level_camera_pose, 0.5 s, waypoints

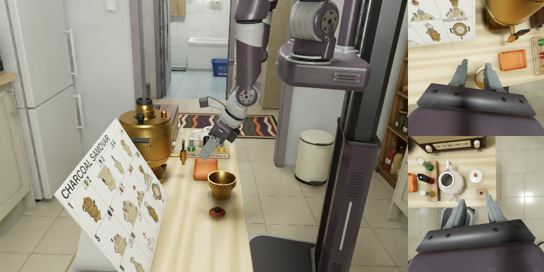R 137 423 1476, -49 87 -5, -11 0 99, 46. L 17 429 911, -47 86 17, 33 0 94, 38. Base. Camera 608, 1 38 92, 100 -2 0
R534606619451587495489500599046 L504607478453586517533500594038 B500500500

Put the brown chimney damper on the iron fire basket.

L518633460452587514529501596038
